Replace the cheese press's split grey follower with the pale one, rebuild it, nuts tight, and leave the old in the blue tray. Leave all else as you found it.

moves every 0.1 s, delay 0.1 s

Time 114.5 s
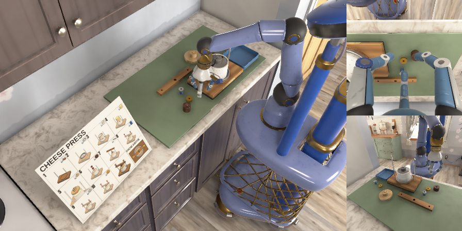C551 R532768503499600500405499470052t500466646i529517646m471517646e607680490

R548481518
R545483525
R539484534
R529487542
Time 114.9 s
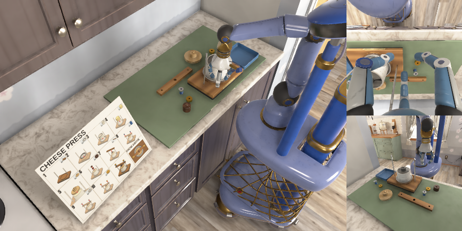C551 R551759512499600500405499470052t500466646i529517646m471517646e627679491

R516489549
R505491553500500499500
R497493555
R492496553
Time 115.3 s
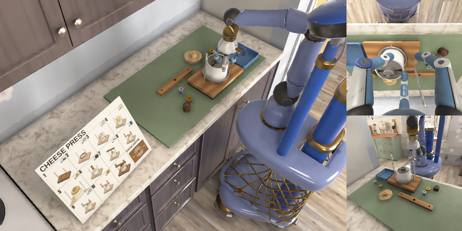C551 R558755533499600499405499470052t500466646i529517646m471517646e629679492

R489498549
R490501539
R494504524
R497506512
